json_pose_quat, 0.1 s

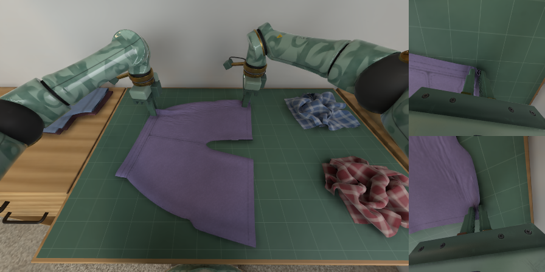R 686 -155 814, 1 1 -100, 99 -15 1, 10. L 638 182 815, 1 -1 -100, 99 -15 1, 11. Base. Head 0 52. Camera 224 0 1191, 62 0 -78, 0 -100 0
{"right": {"position": [0.686, -0.155, 0.814], "rotation": [0.001, 0.759, 0.651, 0.005], "gripper": 0.010}, "left": {"position": [0.638, 0.182, 0.815], "rotation": [0.005, 0.760, 0.650, 0.001], "gripper": 0.011}, "base": [0.000, 0.000, 0.000], "head": [0.002, 0.901]}

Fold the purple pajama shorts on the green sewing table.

{"right": {"position": [0.685, -0.155, 0.811], "rotation": [-0.002, 0.759, 0.651, 0.002], "gripper": 0.007}, "left": {"position": [0.637, 0.182, 0.813], "gripper": 0.007}, "head": [0.002, 0.902]}
